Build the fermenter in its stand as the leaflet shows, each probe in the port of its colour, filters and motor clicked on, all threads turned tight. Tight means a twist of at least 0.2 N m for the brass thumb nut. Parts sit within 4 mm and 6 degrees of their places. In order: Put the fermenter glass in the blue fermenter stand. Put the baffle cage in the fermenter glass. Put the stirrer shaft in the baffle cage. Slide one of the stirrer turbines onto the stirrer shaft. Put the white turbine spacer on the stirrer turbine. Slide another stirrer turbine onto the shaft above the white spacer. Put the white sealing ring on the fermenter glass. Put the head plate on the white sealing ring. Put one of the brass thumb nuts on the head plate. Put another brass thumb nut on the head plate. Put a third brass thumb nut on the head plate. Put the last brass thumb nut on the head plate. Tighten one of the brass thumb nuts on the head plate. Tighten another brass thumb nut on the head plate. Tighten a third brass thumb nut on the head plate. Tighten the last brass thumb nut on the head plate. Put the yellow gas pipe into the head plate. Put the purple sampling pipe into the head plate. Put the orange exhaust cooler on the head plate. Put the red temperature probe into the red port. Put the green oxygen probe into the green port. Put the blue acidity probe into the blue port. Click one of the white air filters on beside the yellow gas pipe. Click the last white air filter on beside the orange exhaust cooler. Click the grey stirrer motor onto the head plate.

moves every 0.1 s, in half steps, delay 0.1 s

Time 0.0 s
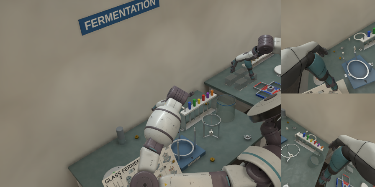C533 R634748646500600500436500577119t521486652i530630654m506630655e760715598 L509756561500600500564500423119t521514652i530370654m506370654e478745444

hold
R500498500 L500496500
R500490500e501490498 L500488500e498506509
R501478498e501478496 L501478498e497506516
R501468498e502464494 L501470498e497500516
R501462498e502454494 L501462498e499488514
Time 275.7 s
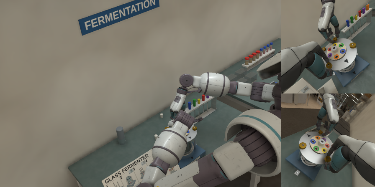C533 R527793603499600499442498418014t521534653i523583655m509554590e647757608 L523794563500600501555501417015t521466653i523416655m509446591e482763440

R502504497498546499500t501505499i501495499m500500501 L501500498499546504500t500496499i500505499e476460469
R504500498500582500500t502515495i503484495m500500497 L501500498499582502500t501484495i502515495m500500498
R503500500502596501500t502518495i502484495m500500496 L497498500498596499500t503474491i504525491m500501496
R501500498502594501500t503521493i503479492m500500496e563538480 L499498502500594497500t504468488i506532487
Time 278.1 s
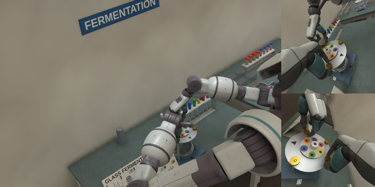C533 R528794603499600500410499455015t520534653i524582654m508555584e657764605 L523793563500600501509501400015t521467653i523416655m509446588e476751433

R496492502497404500500t501501500i498503500m500500508 L500506500502404504500t500499500i500501500m499500504
R496494502498440499500i499500500 L500504500502438504500t500495500i500504500
R498502499498488499500t502510498i501490498m500501503 L501502498500486503500t501491498i501509498m500499500
R502504497500542497500t501501500i500500501m500500501 L500500500499540502500t500501500i500501500m500499500e480464470
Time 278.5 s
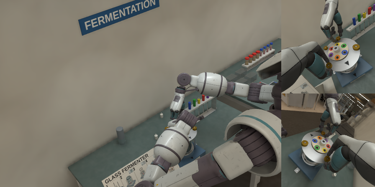C533 R527794604499600499443498418014t521534653i523584655m509554592e647759606 L522794563499600501557501418012t521465653i523419655m508446593e480760441

R504502498501578498500i499502500 L500500500499580502500t500498500i500502500
R503500500500592500500t502515496i502485496m500500499 L499498502500594500500t501482495i503519494m500500498
R501502498499592502500t504533488i506466487m500499496 L500500500500592497500t504465487i506534486m500500496
R500500500500588503500t506543481i509457480 L499500502501586496500t505461483i508539481
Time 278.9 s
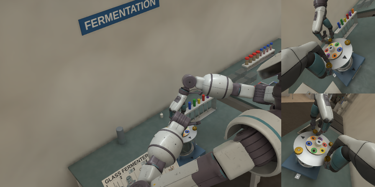C533 R528794603500600499410500456008t521538652i523580654m509554592e659764605 L523794563498600500508500400008t521462652i523421654m509445591e474748432

R500500500502584501500i507460480m500500496 L500498503501584496500t505466486i505536484m500500496
R503500500502580501500t508539483i506464483m500500496 L502498501500582497500t507468488i503532487m500500496
R502500501502580501500t508534487i506468487m500500496 L499498502500580497500t507471489i504530488m500500496
R500500500502580501500t508529490i504473490m500500496 L499498502498580496500t507474491i505526490m500500496
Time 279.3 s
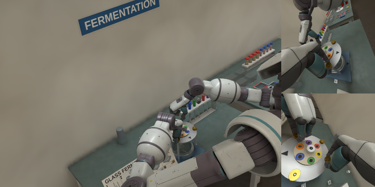C533 R528794603499600499401499514006t518539652i524578654m509554586e664770600 L523794563499600501452501412007t520461652i523422654m509445586e471742435

R500500500503582500500t507523493i504479493m500500496 L500498503498582496500t505480494i503521493m500500496
R501500498503588500500t505517495i502484495m500500496 L502498501497590498500t504486496i503515496m500500496
R501500498503582500500t503511497i501490497m500500498 L502498501498582499500t502491498i501510498m500500499e503502578
R500498497503544500500t500503499i500497499m500500502 L502498501498544499500t500497499i501503499m500500502
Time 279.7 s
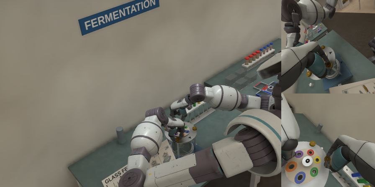C533 R528794603498600500426499567008t521538653i523579654m509554581e656779593 L523794564501600501411501455008t521462653i523421655m509445581e471742448

R500496500503494500500t499500500i500499500 L503498500498496499500t499500500i500500499
R500498500501448498500i500501500 L501494498499448502500
R500502500501420498500t500501500 L501492498499420502500t499500500i500499500
R502502501500412500500t500500499 L500494497500412500500
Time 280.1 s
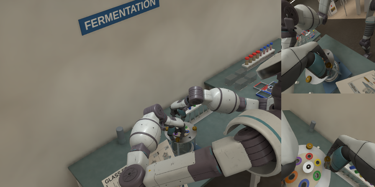C533 R528793603499600501419499559011t520536653i523581655m509554583e660776596 L522793564501600500416501445011t521464653i523419654m509445583e471741442

R499502502497414500500t500498499i500502499 L500498497502416501500t500502499i499498500
R499502502497418500500 L500500497502418501500
R497500500496418502500 L501500498503418502500
R499500502496418502500t500498501i499501501m500500502 L500500500504418501500t501502500m500500502
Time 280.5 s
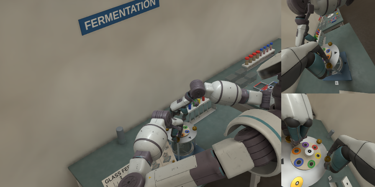C533 R528794603499600502400499504013t520534652i523582654m509554584e664767603 L522793563500600499461500408013t520465652i523417654m509445583e471741433

R499498502497416500500t501498501i499504501m500501509 L501500498503416502500m500500503
R497500500497412500500t502499501i500502501 L501500498503412502500t501501501
R496496499497406500500t502514497i502487497m500501504 L500502500503406502500m500500503e525556537
R497494500496400499500t503525493i504475493m500500496 L500506500503400502500m500500503
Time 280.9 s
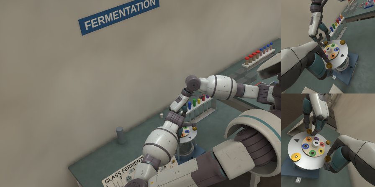C533 R528794603499600500415499447016t521533653i523585655m509554592e655761607 L523793563500600501519501402015t521467653i523417654m509445586e475751435

R497492500497418500500t503525492i504476492m500500496 L500506500502418504500
R497492500497456500500t501516496i502484496m500500496 L503504500500456503500m500500503
R498492499498486499500t500509498i501491498m500500496 Lm500500503
Rt499501500i500498500m500500496
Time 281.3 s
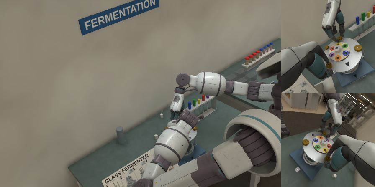C533 R527794604499600498447498415008t523539652i523580654m509555587e646757608 L523794563500600501560501420015t521467653i523417654m509445589e479759442

Rt499496501i500502500m500500496 Lm500500502
Lm500500502
R500498500t499502499i500499499m500500502 Lt500499500
R501502498500508500500t501517495i502485496 L498500499500508500500t500496500i500503500
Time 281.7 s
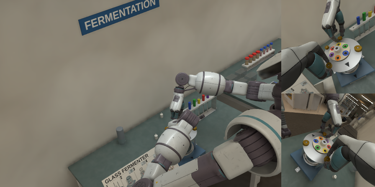C533 R527793603499600498447498415012t522535653i523582654m509555582e645756608 L523794563499600501560501420015t521467653i523417654m509446592e480759443

R501504498502520501500t503532489i505470490m500500502 L498500499500520500500t500496500
R501502498502552501500t506543481i508460481m500500498 L497498500500552500500
R501502498500582500500i508460481m500500496 L499500502500582500500t501494499i501506499e468436443
R503502500500594500500i507462482 L497498500500594500500t502477493i504522493m500500497
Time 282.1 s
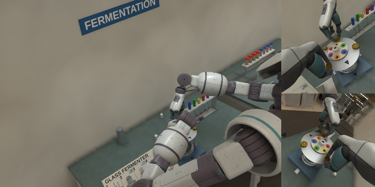C533 R527793603499600499428499431007t520539652i524578654m509555584e654760607 L523794563498600501539501408011t522464653i523419654m509446593e476752436

R500502500500590503500t507539483i507464484m500501497 L497498500500592497500t504462484i507536484m500501496
R500502500500586503500t507534486i506468487m500501498 L499498502501586496500t504461483i507538482
R501502498500582503500t506529489i504473490m500501498 L499498502501580496500t504464485i507537484m500500496
R501502498502578501500t506524492i504479493e515538474 L499496502500578497500t504468487i506533487m500500496
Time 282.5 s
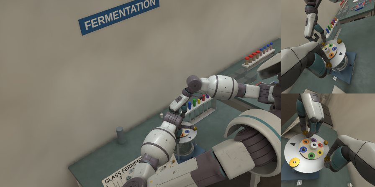C533 R528793603499600499401499487008t520539652i523578654m509556580e664764605 L523794563499600501477501403006t521460652i523421654m509446589e471741432

R501502498502578501500t505519494i503482494 L499496502500578497500t505471489i505529489m500500496
R500502500502580501500t505517495i503485495 L500498503498580496500t504476491i504525491m500500496
R500502497502582501500t504515496i502486496 L500498503497584498500t503482494i503520494m500500496
R500502497501590498500t504518495i502484495 L500496503498590499500t503485495i503516495m500500496
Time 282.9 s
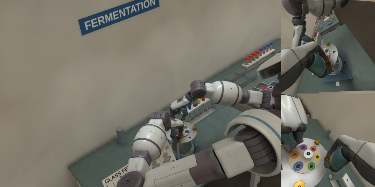C533 R528793603498600500409498541009t521538652i524579654m509556579e662773598 L522794563500600501429501429007t521461653i523421654m509446583e470739440

R500502497501582498500t502513497i501489497 L502496501498582499500t502490497i502511497m500500499
R498498496t500503499i500497499 L502496501498544499500t500497499i500503499m500500502
R500498497504496498500t500500499i500501500 L502496501498496499500t499500500i499500500
R500500500501448498500t501500500 L501492498497448500500t499500500i500499500e493486457
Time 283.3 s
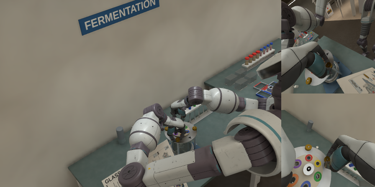C533 R527793603498600501434498575010t520537653i524579654m509556579e655778593 L522794564501600501407502465009t521462653i523420654m509446582e471740448

R500502500501420498500t501500500i500501500 L500492497499420502500e490480434
R500502503500414500500t501500500 L500494497502414501500t500500499i500499500
R502504501499416502500t500500499i501501500 L500500497503416500500t500502500i499499500e508516438
R499500504497418500500 L498500499503418500500e513532450
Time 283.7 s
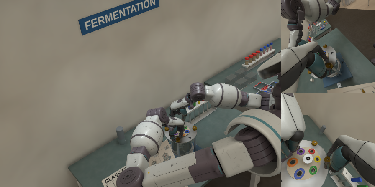C533 R528793603499600502405499531012t521536653i523581654m509556579e664770601 L522793563500600500436500423011t520463652i523418655m509446583e470738436

R498498503497420500500t500499500 L500500497503418500500
R499500502497420500500 L501500498502420501500
R499500502497416500500 L501500498502416501500
R499500502497412500500i499499500m500500501 L501500498503412502500t501501500m500500502
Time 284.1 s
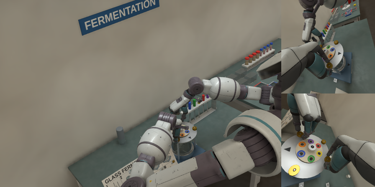C533 R528793603499600501403499475014t521535652i524582654m509556579e662762606 L522793563501600501488501401012t520465653i523417655m509446583e473745431

R497498500497408500500t500498500i499500500m500499506 L501504498502406504500t501502500
R497494500498402499500m500499507 L500506500500400503500m500500502
R497494500498422499500t500502501i499499501m499499512 L502506501500422503500t500497500i500503500m499500508
R497498500497466498500i500498501 L502504501500468503500t501497500
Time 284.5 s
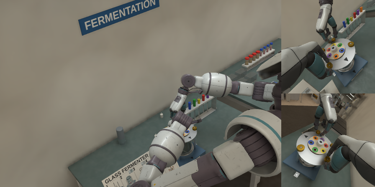C533 R527793603498600500438499422014t521533652i523582654m509555585e648756608 L523793563500600501551501414014t521466653i523417655m509446586e479759440

R501506498498522496500t501504500i500497500m500500506 L500502500500522503500t502483496i503517495m500499503
R503502500500568497500t502516496i503483495m501500500 L501500498500568503500t500502500i500502500m500499502e472446451
R504500498500590500500t503530489i505470488m500499496 L500498500499590502500t500491498i501509498m500499500
R504498498500592503500t504532488i505468487 L500498500498592499500t502476492i504524492m500500497
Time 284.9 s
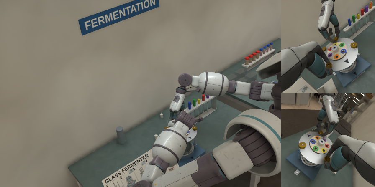C533 R527793603500600499422499437008t520538653i524579655m509554592e656759608 L523794563498600501530502405010t522464653i523420655m508446592e475751434

R501500498500588503500t505528490i505472489m500500496e553552470 L499500502500588497500t504461484i507539482
R502498497500584503500t508525492i498474490m500500496e532560462 L500498500501586496500t504464485i507538483m500500496
R502496494502582501500t513518495i490481492m500500496 L500498500501584496500t504467487i505534485m500500496
R502498501502582501500t514514497i498486496m500500496 L500498500500582497500t505472490i504530488m500500496
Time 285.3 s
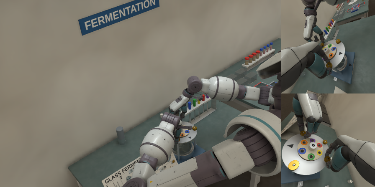C533 R528793603499600499400499493006t516539652i525578655m509554586e664769602 L522794563499600501470501405006t519460652i525421655m509445588e471741432

R502498501502582501500t509510498i501490497m500500496 L502498501500580497500t507477493i502526491m500500496
R501500498502582501500t505506499i500495499m500500496 L503498500497580498500t507483495i499521493m500500496
R498500496503586500500t501504499i500495499 L501498498497588498500t506487497i499515496m500500496
R498500496503590500500t500503499i500496499m500501499 L503498500497592498500t504491498i500511497
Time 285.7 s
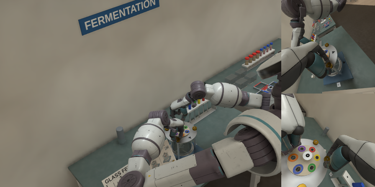C533 R528793603498600500413499548009t523537653i523579655m509554581e660777595 L522794563500600502424501436007t520461652i524421655m509445582e471740442

R498496496503562500500t500502500i500498500 L502498501498560499500t501496499i502505499m500500501
R500494497503516500500t501501500i500500499m500500501 L501498498498514499500t499499500i502501500
R501496498503466500500t501500500i500501500 L500496497499464502500t498499500i501500500m500500502
R503500500501430498500 L501494496499430502500t499500500i501500500e492482438
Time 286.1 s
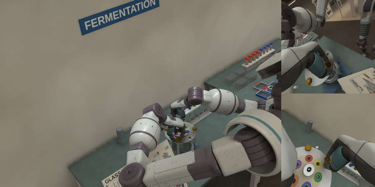C533 R527793603498600501431498572011t523535654i523580655m509554581e656779593 L522794564502600501408502462010t520463653i525420655m509445582e471741447

R502502501500414500500t501500499i500501500 L500492497500414503500t500500499i500500499
R500500503500414500500t500498500i500502500 L498494499502414501500t500502499i500499499e501500433
R499502502497418500500t500496500i499503500 L498500499503416500500t500503499i500498499e513530444
R498500503497420500500t500497500i499503500 L498502499503418500500t500503500
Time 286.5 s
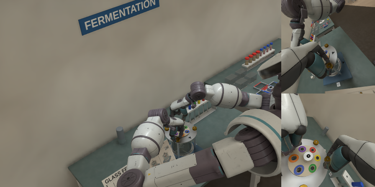C533 R528793603499600502403499523013t523535653i523582655m509554581e664770601 L523793563500600500443500418011t519464652i525418655m509445583e471741435

R499500502497420500500t500499500i500501500m500500503 L498500499504418501500
R499498502497418500500t499500500m500500507 L500498500503416502500
R499498502497414500500m500500504 L501498498503412502500t501501500i499500500m500500504
R497498500497410500500t498500500m500500503 L503500500503408502500t502501501m500500506
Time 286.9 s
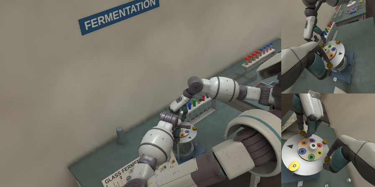C533 R528793603499600501406499467016t523532653i523584655m509554586e660763606 L522793563500600500497500400015t519466652i525416654m509445583e474748432

R497496500497404500500m500500503 L500504500503402502500t501501501m500500506
R497494500497408500500t499502500i500496500m500501506 L500506500503408502500t501500501i498500501m500500507
R497496500t500505500i501494500 Lt501496500i499503500
R498504499500498497500i500495500 L502500501502498504500t501495500i500504500
